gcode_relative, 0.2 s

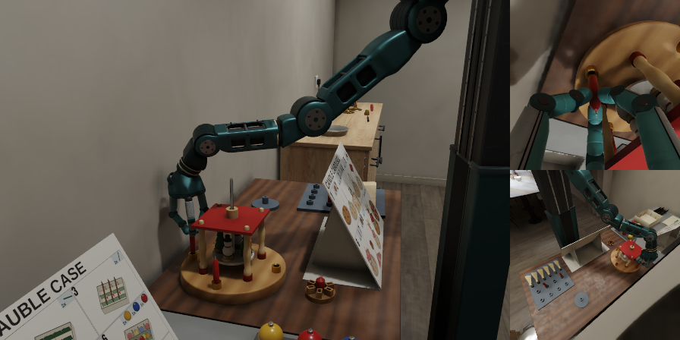R 629 138 117, -9 7 -99, -98 19 10, 9, tips 0 -13 152, 11 6 152, -12 7 152. Base. Camera 341 1203 612, 11 -95 -29, -99 -11 -1

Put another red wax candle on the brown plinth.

G91 G1 X0.8 Y0.4 Z-2.1 A-0.1 B-0.3 C0.1 S0.0
M100 (middle) -0.1 -0.9 -0.1
